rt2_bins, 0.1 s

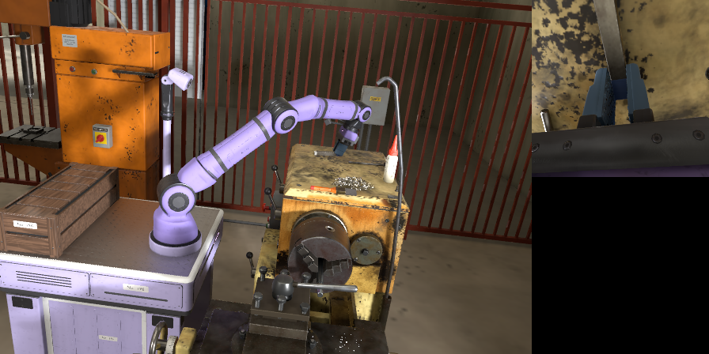R 813 358 1247, -34 -6 -94, -18 98 1, 16. Camera 652 -1535 1810, -7 93 -35, 99 10 8

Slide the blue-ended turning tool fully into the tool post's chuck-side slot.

0 128 128 132 128 128 128 255
